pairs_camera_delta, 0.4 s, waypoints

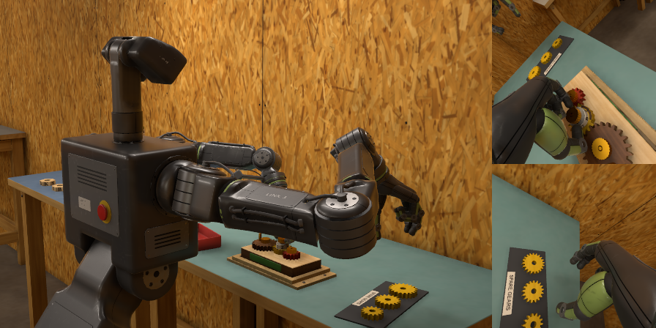R 316 143 1375, 4 98 21, 93 -11 36, 67, tips 15 6 124, 24 88 125, 6 88 125, -10 40 66, -21 39 59. L 95 202 1657, 0 98 19, -49 -17 85, 18, tips 17 -24 107, 17 -69 107, 6 -44 74, -10 -40 66, -21 -39 59. Base. Camera 1453, 0 -98 -20

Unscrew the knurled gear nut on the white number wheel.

R: position x=+1 y=+0 z=-1 grip=-1 thumb thumb_x=+0 thumb_y=+0 thumb_z=+0 index index_x=+0 index_y=+0 index_z=+0 middle middle_x=+0 middle_y=+0 middle_z=+0 ring ring_x=+0 ring_y=+0 ring_z=+0 little little_x=-1 little_y=+0 little_z=+0 | L: position x=+1 y=+2 z=-2 rotation rx=+0.1 ry=+50.8 rz=+9.7 grip=+1 thumb thumb_x=+0 thumb_y=+0 thumb_z=+0 index index_x=+0 index_y=+0 index_z=+0 middle middle_x=+0 middle_y=+0 middle_z=+0 ring ring_x=+0 ring_y=+0 ring_z=+0 little little_x=+0 little_y=+0 little_z=+0 | base forward=+0 left=+0 turn_left=+0.0
